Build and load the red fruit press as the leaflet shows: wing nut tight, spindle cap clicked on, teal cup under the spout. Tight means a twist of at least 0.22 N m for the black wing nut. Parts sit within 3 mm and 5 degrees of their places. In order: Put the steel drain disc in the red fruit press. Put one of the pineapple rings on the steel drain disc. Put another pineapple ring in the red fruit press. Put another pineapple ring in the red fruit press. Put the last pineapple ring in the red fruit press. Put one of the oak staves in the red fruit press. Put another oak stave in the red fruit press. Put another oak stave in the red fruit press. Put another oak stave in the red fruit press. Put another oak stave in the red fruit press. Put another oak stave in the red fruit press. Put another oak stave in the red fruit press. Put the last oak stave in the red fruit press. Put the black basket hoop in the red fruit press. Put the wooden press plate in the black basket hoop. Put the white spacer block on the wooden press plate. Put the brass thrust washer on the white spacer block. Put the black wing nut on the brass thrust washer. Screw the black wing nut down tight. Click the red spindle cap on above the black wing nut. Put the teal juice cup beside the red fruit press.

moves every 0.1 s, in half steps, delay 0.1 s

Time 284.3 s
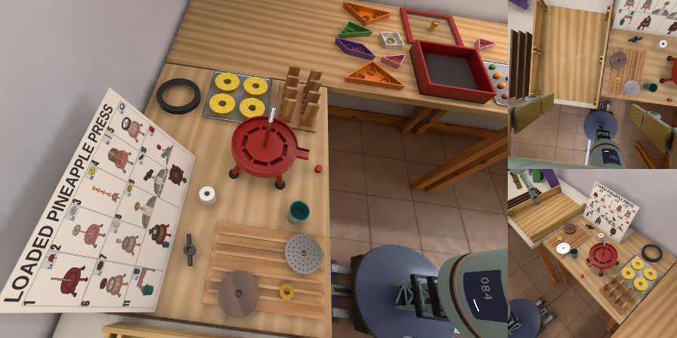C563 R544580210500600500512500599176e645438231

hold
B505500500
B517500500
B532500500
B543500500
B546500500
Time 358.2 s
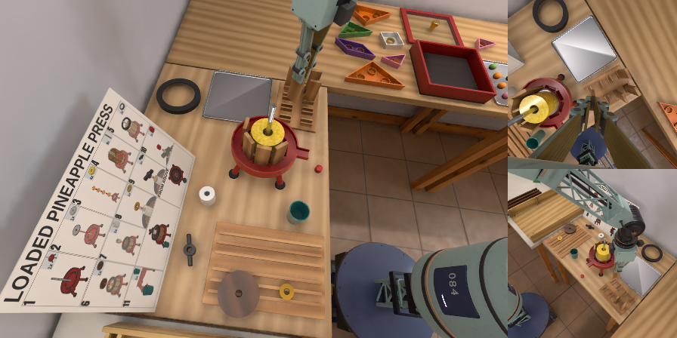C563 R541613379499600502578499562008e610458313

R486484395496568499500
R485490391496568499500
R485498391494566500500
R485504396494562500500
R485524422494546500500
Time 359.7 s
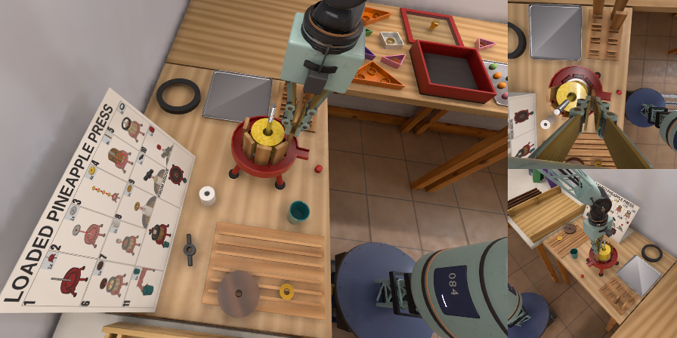C563 R534618340500600500598500478008e606452293

R498518499
R500518500
R500518500
R500516500500500500514
R500510500500500500511
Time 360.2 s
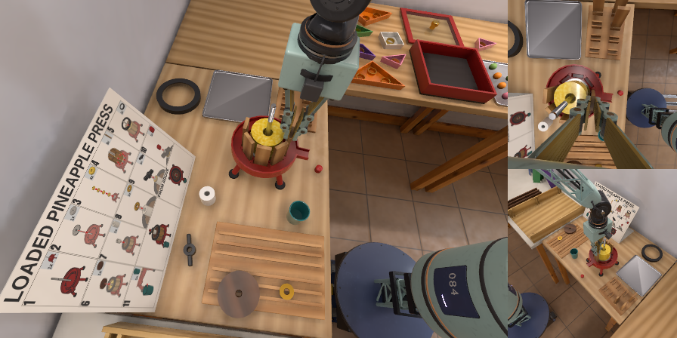C563 R533622339500600500598500478008e604454295

hold
hold
hold
hold
R500486500
R500470503500498500508
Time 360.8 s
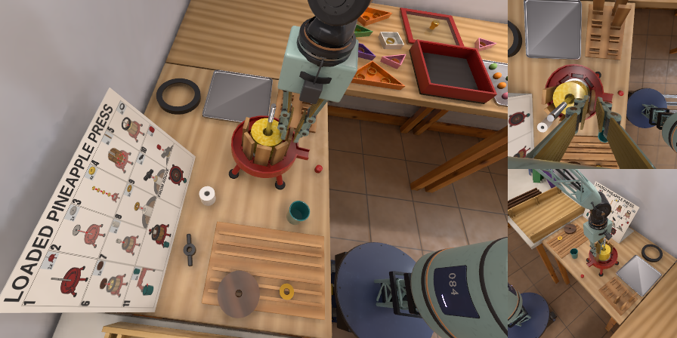C563 R533623339500600500598500478020e603454295

R509458518500486500500
R516462537500472500500
R528482563498456499500
R538508582498442499500
R541524594500434500500
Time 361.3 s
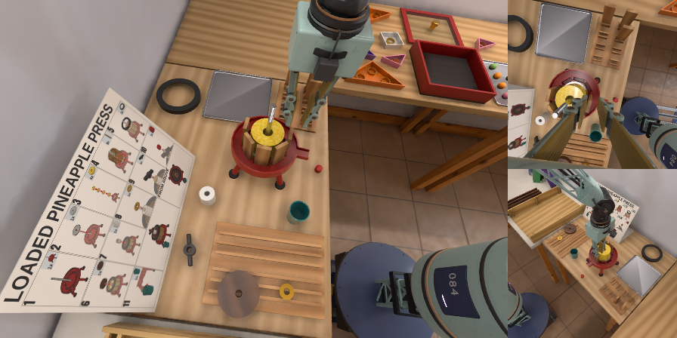C563 R537615347500600500600500498028e609452296

R542524593500432500500
R544520591503432500500
R544522594503432500500
R544522591503432500500
R542524593504432498500
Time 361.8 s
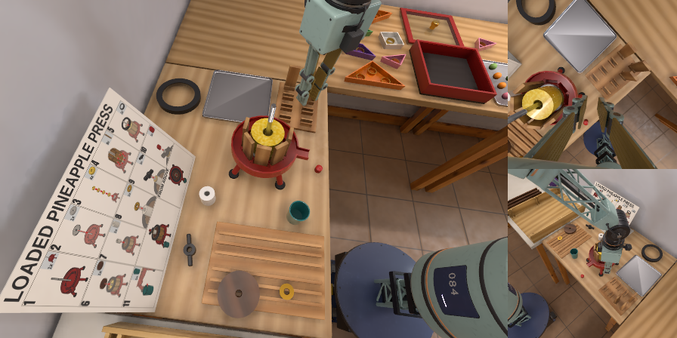C563 R548620372500600498582501557028e611457312

R541524594506432500500
R542522593504434501500
R540522586504440501500
R530518570506450500500
R521516549504464498500
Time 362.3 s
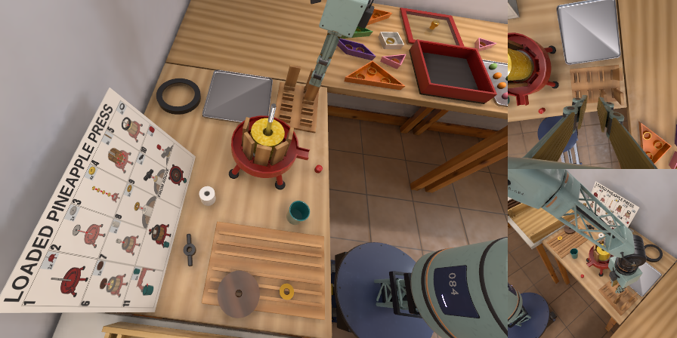C563 R559627396499600498534502594028e615464328

R509518526504482498500
R504520508
hold
R500502500503500500500
hold
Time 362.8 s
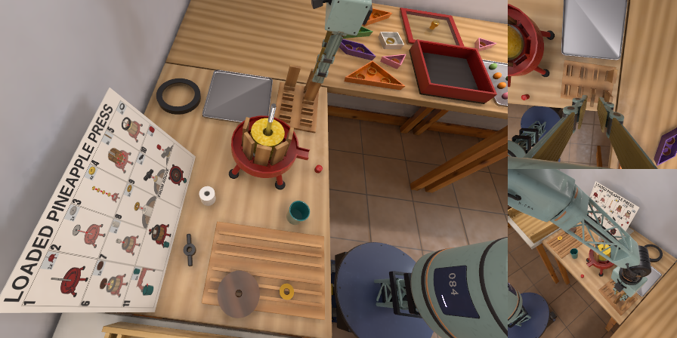C563 R562631403500600499517501599028e615468333

hold
R501510498
R501522498
R502530501
R502528501
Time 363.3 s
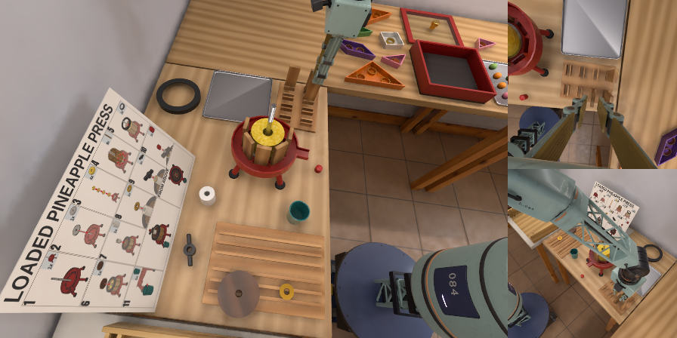C563 R562633402500600500517500599028e614469333

R500520500
R500512500500500500472
R500506500
R500502500
hold
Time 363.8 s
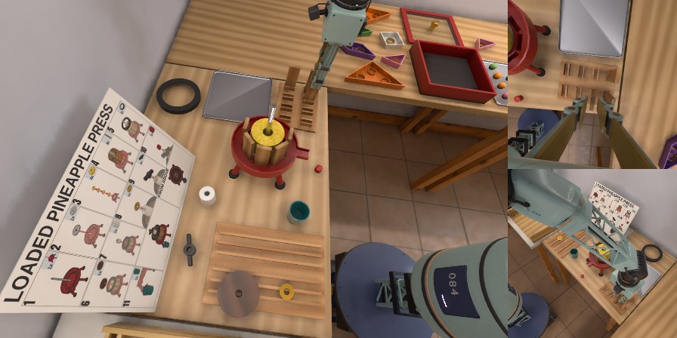C563 R562638403500600500517500599020e613471335

hold
hold
R500498500
R500484500
R498466499
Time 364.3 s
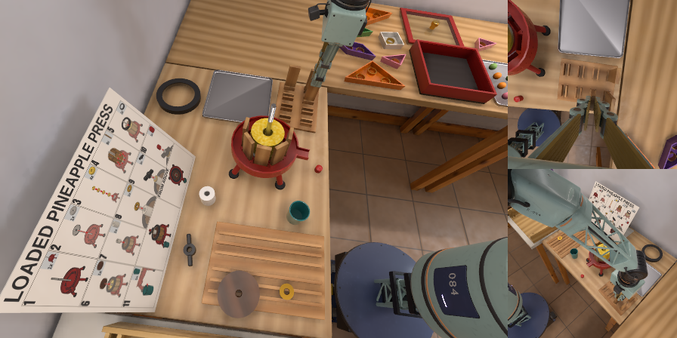C563 R562637403500600500517500599008e613471335

R489444491500494500500
R475434479500488500500
R449440455500478500500
R425456434498466499500
R411464423500460497500
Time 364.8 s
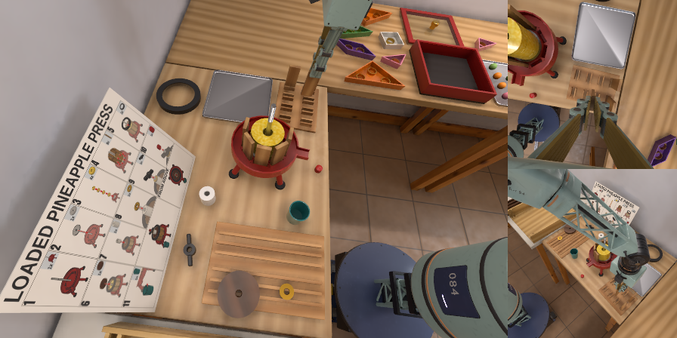C563 R555623396499600501504499600008e614464327

R409464421498458499500
R409462421497458500500
R409462421496458502500
R408464420496458502500
R408468420497462503500
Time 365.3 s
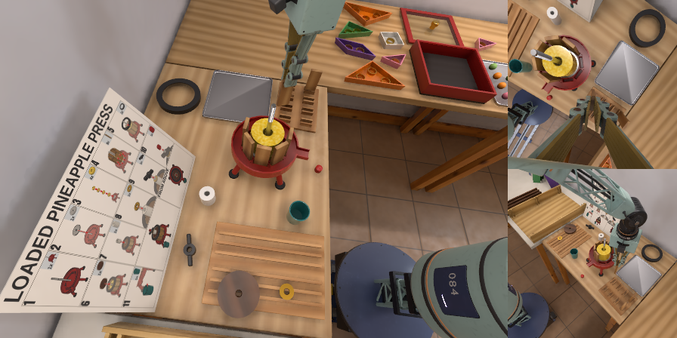C563 R530613375501600501466499594008e604461312

R414482425497470503500
R424498431497480503500
R450522448497490503500
R473540464497494503500
R491540482
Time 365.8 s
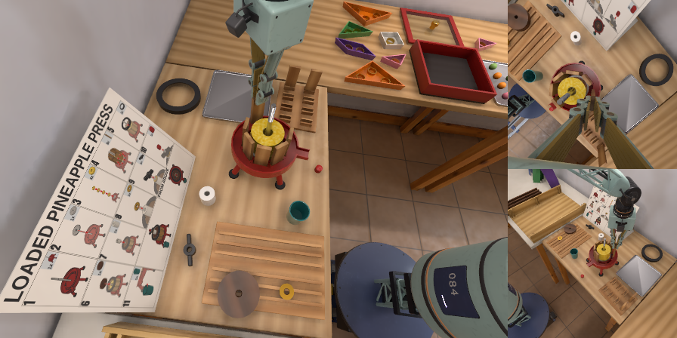C563 R512612357501600501447500585008e594463302

R501530493
R504514498
hold
hold
hold
R502506501
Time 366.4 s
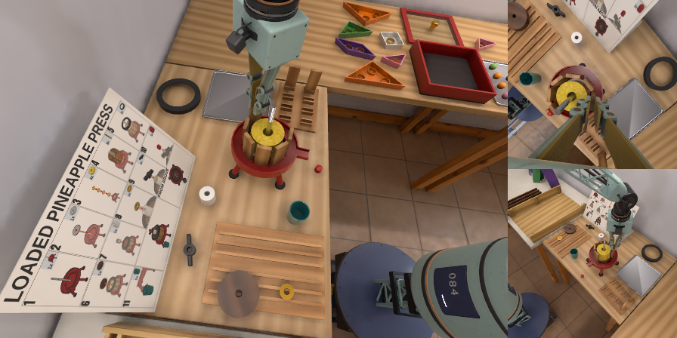C563 R511617355500600500446500584008e592465303

R502512501
R502518501
R502520501
R502520501
R500518500500500500515
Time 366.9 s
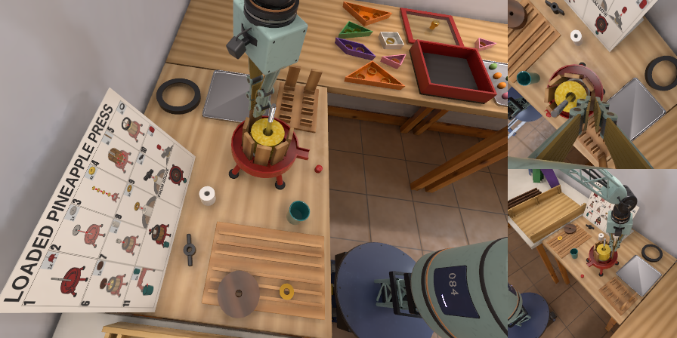C563 R512621356500600500446500584008e591466304

R500510500500500500511
hold
hold
hold
hold
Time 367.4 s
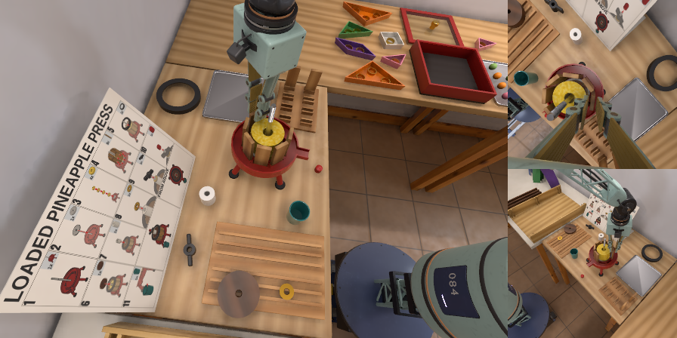C563 R512623356500600500446500584020e590467305

R500486500
R502470501500502500508
R510458516500506500500
R520460535500512500500
R534482562500520500500
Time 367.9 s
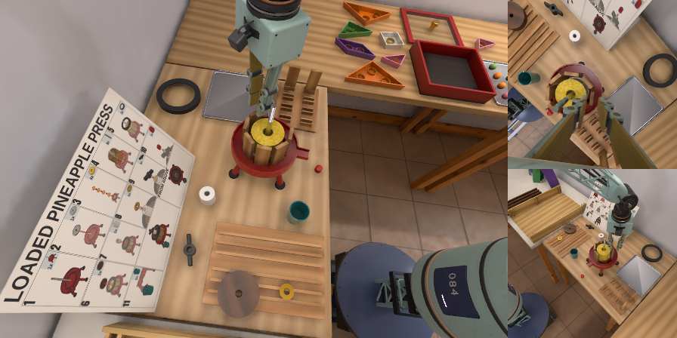C563 R513617358500600501449500586028e592465304

R546506585500528500500
R554526600498532499500
R557526603500534500500
R557524603500536500500
R557524603503536500500
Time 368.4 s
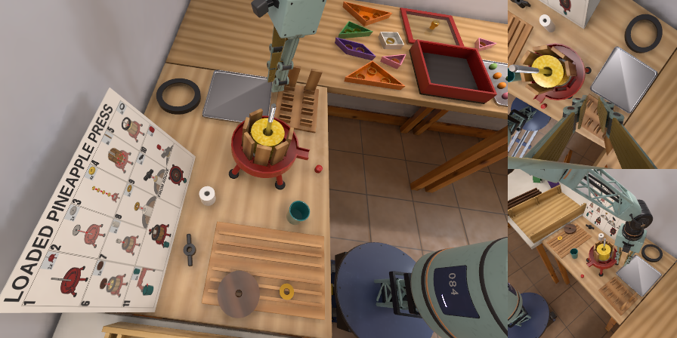C563 R526619382500600499475501597028e598467316

R558526606503536500500
R556526602504534498500
R554524597504532498500
R547522587504528498500
R540518570503524500500
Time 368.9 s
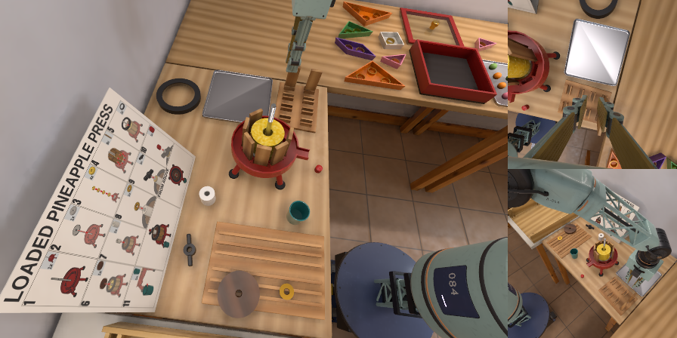C563 R541626408500600498506502600028e604475333

R528518554503518500500
R517518530504510498500
R507516511
R500512500
hold
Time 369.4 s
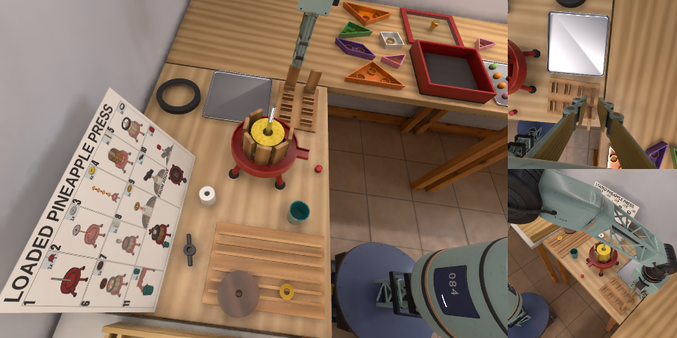C563 R546630418500600499517501598028e606480342

hold
hold
R498512499
R498524499
R500530500
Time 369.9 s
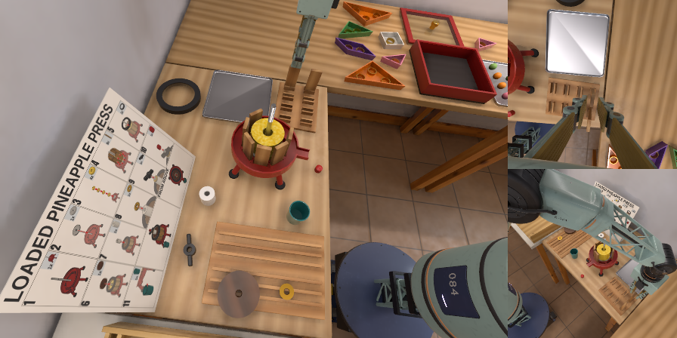C563 R546632418500600500517500599028e605480341

R501528498
R500520500
R500512500502500501472
R500504500
hold
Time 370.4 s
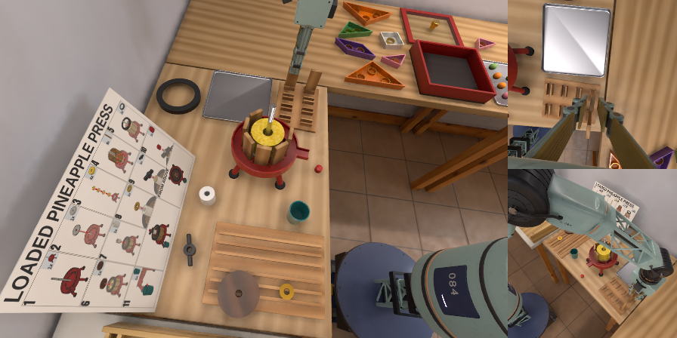C563 R546638418500600500517500599027e604483343

hold
R500500500
hold
R500498500
R500484500
R500466497
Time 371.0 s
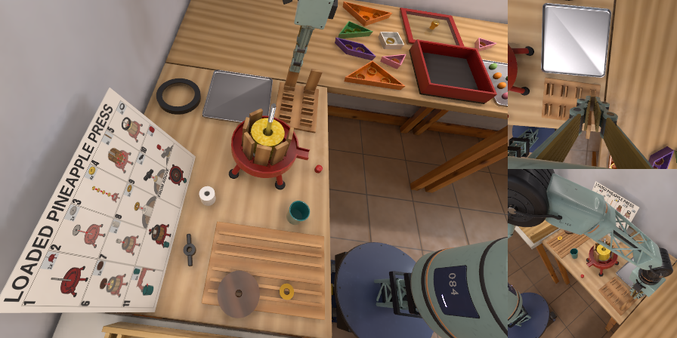C563 R546638418500600500517500599008e604483343

R497446487500504500500
R494438469498510499500
R489446436498522499500
R482458406498534499500
R479468388498540499500
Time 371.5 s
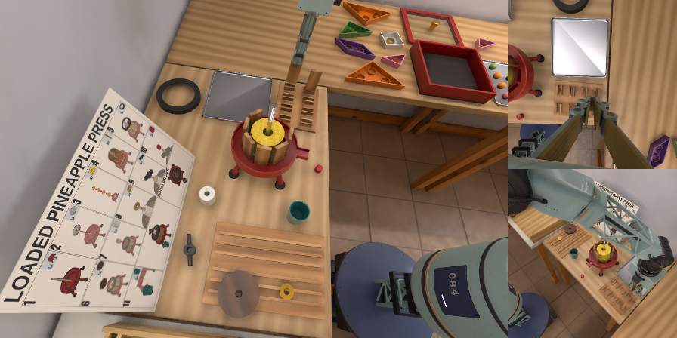C563 R545625411499600501526499597008e607474335

R477468381498542499500
R477468381496542499500
R478468380496542499500
R480470381493542499500
R478470383494542500500
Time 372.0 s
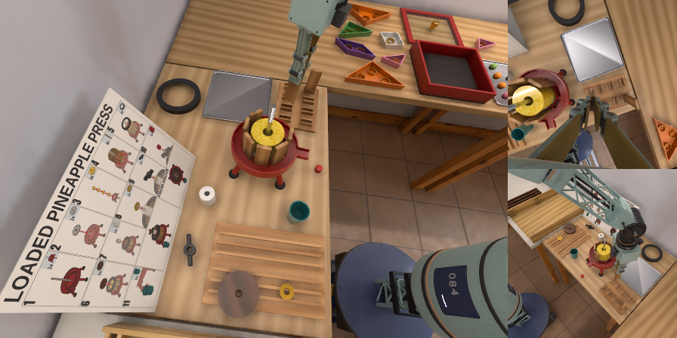C563 R539616380500600503561498579008e607460314

R478474393494538500500
R480482405496532499500
R481506432496524499500
R483530455494514500500
R487538478494506500500
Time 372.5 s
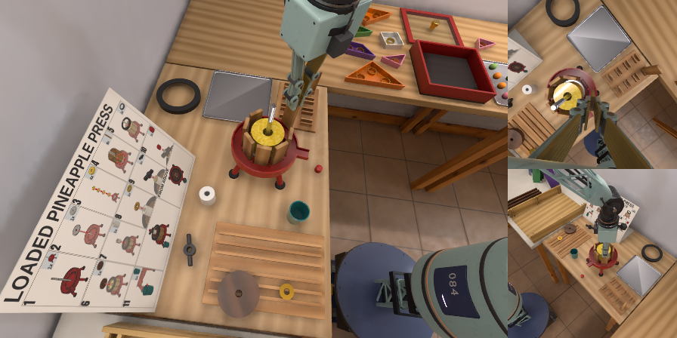C563 R534611354500600503583499556008e608453298

R494528492
R497514500
hold
hold
R500506500
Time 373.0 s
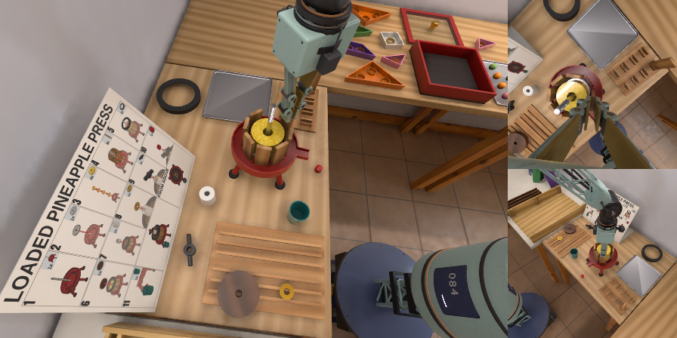C563 R532618351500600500584500554008e604455299

R500514500
R500520500
R500520500
R500520500502502501500
R500518500502502501514
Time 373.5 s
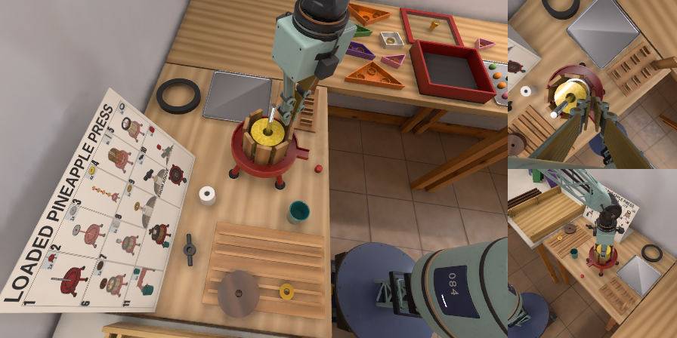C563 R532621351500600500584500554008e603457301

R500510500500500500511
hold
hold
hold
hold
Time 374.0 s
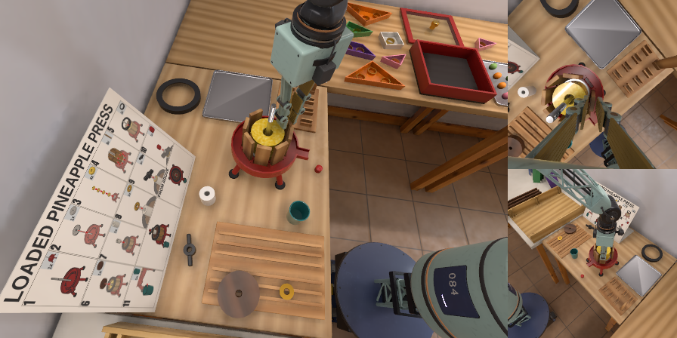C563 R532623351500600500585500553020e602458301

hold
R500486500
R500470503500498500508
R510458516500494500500
R519462537500488500500
R533482564500476500500
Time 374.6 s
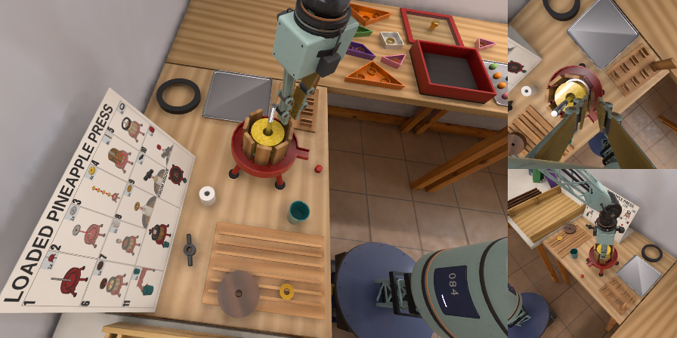C563 R532618352500600501583500555028e604456300

R543506586500468500500
R550524602500464500500
R555526606501462498500
R555524606501462498500
R553524607501462498500
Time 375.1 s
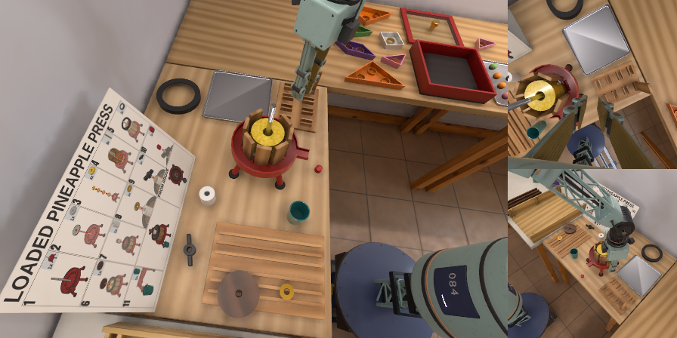C563 R544619375499600499564501577028e610459313

R555526606503462500500
R553526605504462498500
R550522599506464500500
R545522590506468500500
R539518572504474498500
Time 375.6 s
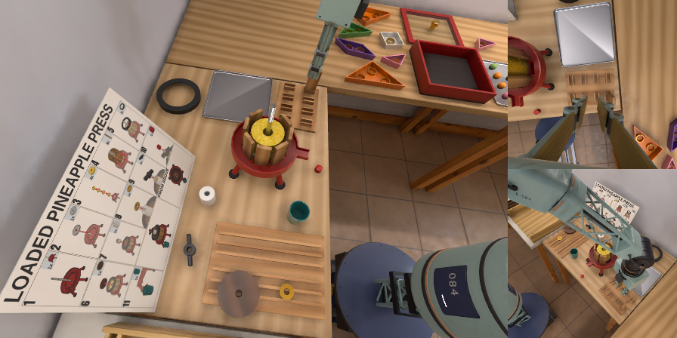C563 R558625403499600498533502594028e614467331

R528516554504480498500
R516518531504488498500
R505518512
R499512502
hold
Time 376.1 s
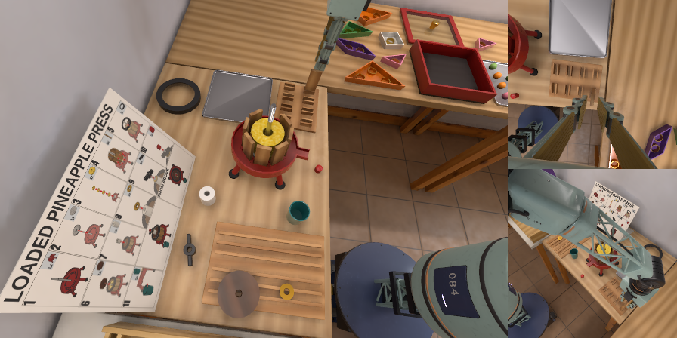C563 R564630415500600499518501598028e616472340

hold
hold
R500512500
R500524500500498500500
R500530500
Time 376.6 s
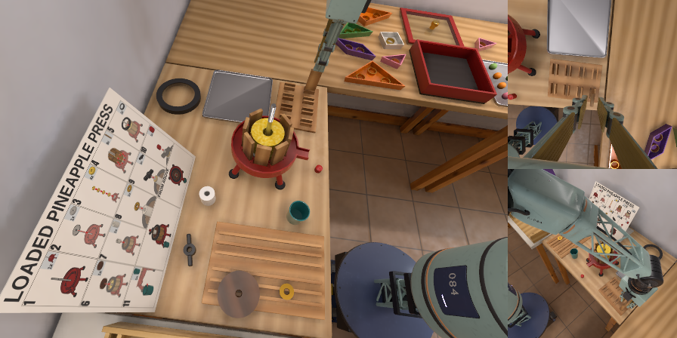C563 R564631415500600500518500598028e616472340

R500528500
R500520500
R500512500502500501472
R498504499
hold
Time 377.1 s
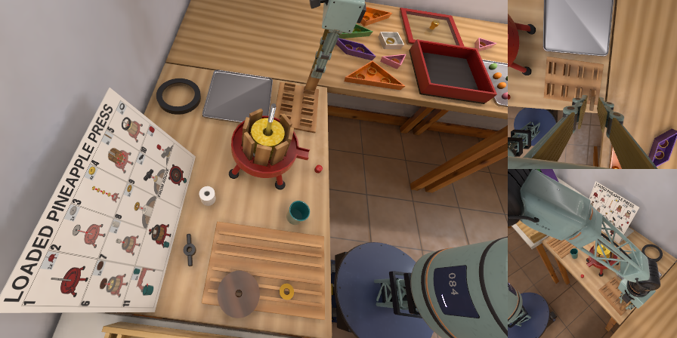C563 R564638415500600500517500598028e614475342

hold
hold
hold
R500498500
R500484500
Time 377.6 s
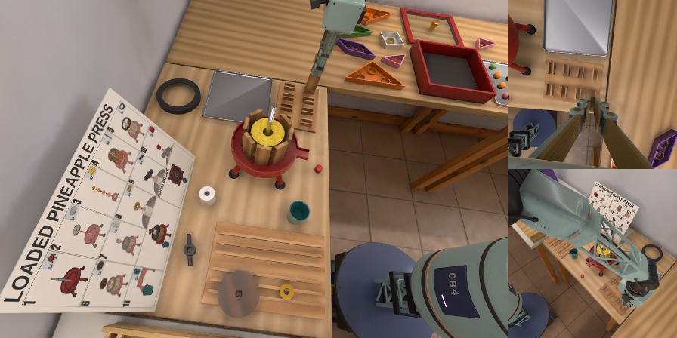C563 R564638415500600500517500598008e614475342

R498466499
R493446489
R482438475
R460444445498502499500
R441460421
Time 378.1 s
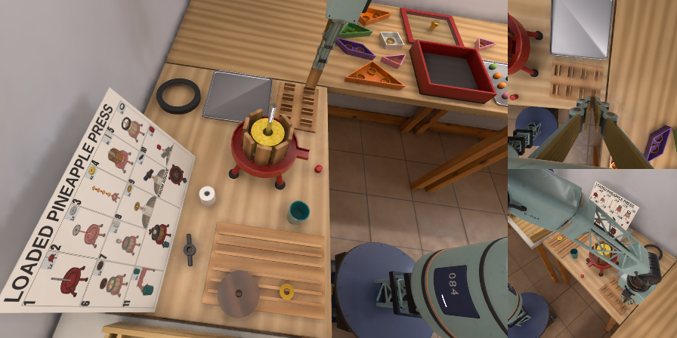C563 R562628412499600501518499598008e616470336

R429472407498502499500
R426470401
R426468401497502500500
R428468403
R428470403496502502500
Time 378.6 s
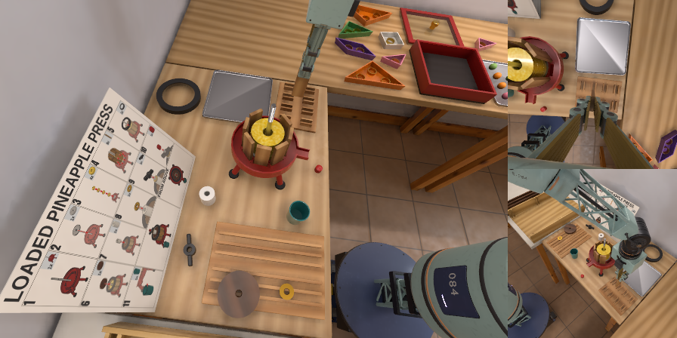C563 R544618388500600502520498598008e609462319

R428470403
R431474408496502502500
R439484417
R456506437
R472530458
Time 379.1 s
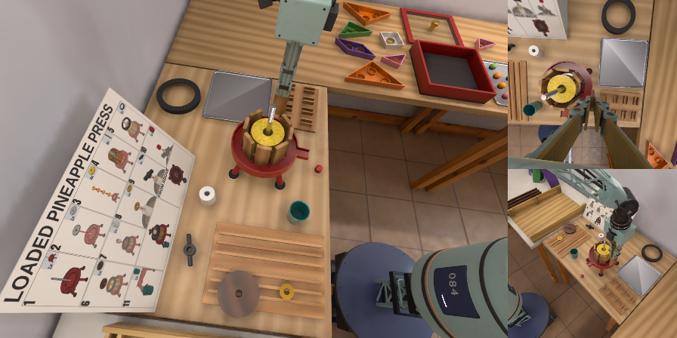C563 R526611363501600502521498598008e603458304

R487536478
R496526492
R500512497
hold
hold
